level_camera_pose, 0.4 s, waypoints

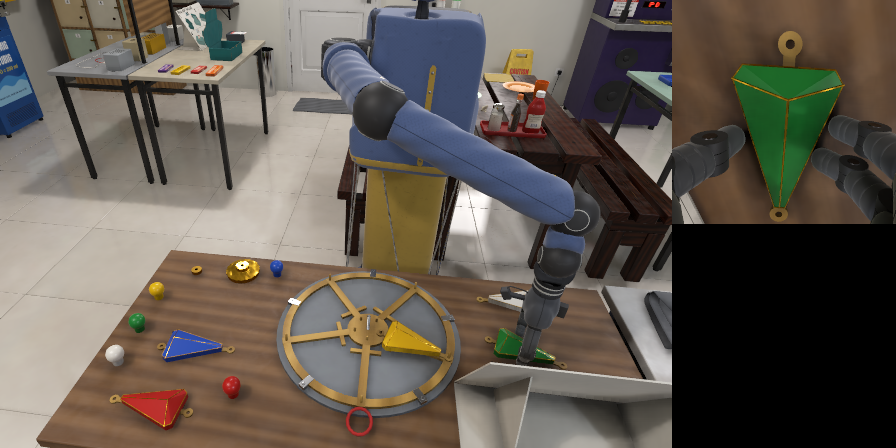R 449 807 669, 0 100 0, 44 0 90, 63, tips 0 -44 176, 15 46 178, -15 35 178. Base. Camera 830, 1 57 82, 100 -1 0
R612702417500600500544500590063t500500500i500500500m500500500 B500500500

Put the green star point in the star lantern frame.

R612702417500600500544500590035t500515500i500486500m500489501
